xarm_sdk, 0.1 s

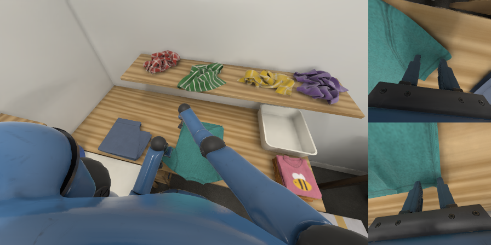R 646 133 807, 34 0 -94, 0 100 0, 32. L 351 199 810, 14 1 -99, 0 100 1, 38. Base. Camera 100 17 1576, 56 14 -82, 24 -97 0
right.set_servo_cartesian([646.4, 132.8, 806.7, -180.0, 20.0, 180.0])
right.set_gripper_position(287)
left.set_servo_cartesian([350.8, 198.6, 810.4, 179.7, 8.0, 180.0])
left.set_gripper_position(340)
base.move(0.0, 0.0, 0.0)

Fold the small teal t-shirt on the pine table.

right.set_servo_cartesian([646.6, 132.9, 805.7, -180.0, 19.9, 180.0])
left.set_servo_cartesian([350.3, 199.5, 808.0, 179.7, 7.9, 180.0])
base.move(0.1, 0.0, 0.0)
